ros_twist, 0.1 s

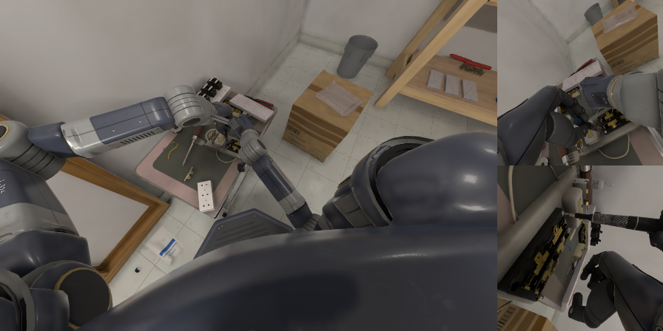R 513 -174 523, 47 -66 -59, 82 58 0, 13, tips 18 27 106, 18 67 108, 7 44 74, -10 40 66, -21 39 59. L 468 -55 613, 2 1 -100, -76 65 -1, 5, tips 13 -37 124, 23 -54 125, 6 -59 125, -10 -43 56, -22 -42 51. Camera 91 -19 1084, 42 -14 -90, -31 -95 0

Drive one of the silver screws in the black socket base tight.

right_twist: {linear: {x: 0.000, y: 0.000, z: 0.000}, angular: {x: 0.00, y: 0.00, z: 0.00}}
right_gripper: {position: 0.013}
right_thumb: {thumb_x: 0.000, thumb_y: 0.000, thumb_z: 0.000}
right_index: {index_x: 0.000, index_y: 0.000, index_z: 0.000}
right_middle: {middle_x: 0.000, middle_y: 0.000, middle_z: 0.000}
right_ring: {ring_x: 0.000, ring_y: 0.000, ring_z: 0.000}
right_little: {little_x: 0.000, little_y: 0.000, little_z: 0.000}
left_twist: {linear: {x: 0.005, y: -0.003, z: 0.001}, angular: {x: -0.01, y: 0.01, z: 1.96}}
left_gripper: {position: 0.000}
left_thumb: {thumb_x: 0.015, thumb_y: -0.004, thumb_z: -0.007}
left_index: {index_x: 0.000, index_y: 0.000, index_z: 0.000}
left_middle: {middle_x: 0.000, middle_y: 0.000, middle_z: 0.000}
left_ring: {ring_x: 0.000, ring_y: 0.000, ring_z: 0.000}
left_little: {little_x: 0.000, little_y: 0.000, little_z: 0.000}
